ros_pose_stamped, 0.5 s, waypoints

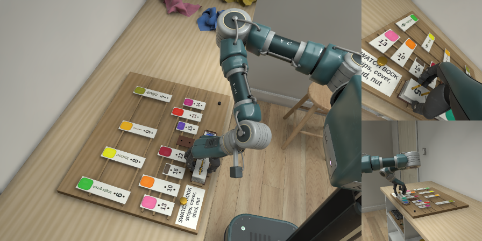R 407 18 55, 0 -4 -100, 99 -11 0, 35, tips 15 21 124, 24 71 125, 6 71 125, -10 43 56, -22 42 51. Base. Camera 442 506 815, 6 -65 -75, -98 -17 7
pose: {position: {x: 0.4066, y: 0.0182, z: 0.0554}, orientation: {x: 0.745, y: 0.667, z: -0.014, w: 0.014}}
gripper: {position: 0.0350}
thumb: {thumb_x: 0.0151, thumb_y: 0.0211, thumb_z: 0.1243}
index: {index_x: 0.0238, index_y: 0.0709, index_z: 0.1255}
middle: {middle_x: 0.0065, middle_y: 0.0713, middle_z: 0.1253}
ring: {ring_x: -0.0100, ring_y: 0.0426, ring_z: 0.0561}
little: {little_x: -0.0219, little_y: 0.0421, little_z: 0.0509}
base: {forward: 0.0000, left: 0.0000, turn_left: 0.000}

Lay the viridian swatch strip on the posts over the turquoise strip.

pose: {position: {x: 0.4070, y: 0.0181, z: 0.0449}, orientation: {x: 0.742, y: 0.670, z: -0.010, w: 0.013}}
gripper: {position: 0.0208}
thumb: {thumb_x: 0.0168, thumb_y: 0.0387, thumb_z: 0.1206}
index: {index_x: 0.0227, index_y: 0.0611, index_z: 0.1235}
middle: {middle_x: 0.0061, middle_y: 0.0636, middle_z: 0.1231}
ring: {ring_x: -0.0105, ring_y: 0.0421, ring_z: 0.0567}
little: {little_x: -0.0214, little_y: 0.0417, little_z: 0.0512}
base: {forward: -0.0010, left: 0.0006, turn_left: 0.000}
